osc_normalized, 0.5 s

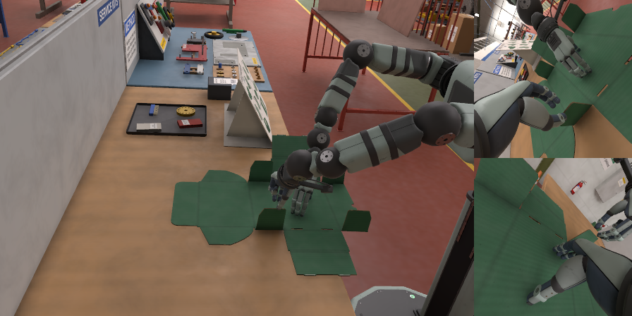R 521 17 12, 1 3 -100, 45 89 3, 81, tips 12 -11 103, 18 89 104, 3 89 104, -11 90 102. L 627 127 99, 16 -1 -99, -2 100 -1, 20, tips 13 -24 104, 19 -56 105, 5 -57 105, -8 -34 55. Base. Camera 829 1034 747, -8 -87 -49, -100 5 7

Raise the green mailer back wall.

[0.003, 0.000, -0.002, 0.000, 0.000, 0.000, -1.00, 0.000, 0.000, 0.000, 0.000, 0.000, 0.000, 0.003, 0.008, 0.006, 0.000, 0.000, 0.000, 0.015, 0.002, -0.007, 0.000, 0.000, 0.000, 0.34, 0.000, -0.001, -0.006, 0.000, 0.000, 0.000, 0.000, 0.000, 0.000, 0.000, 0.000, 0.000, 0.000, 0.000, 0.000]
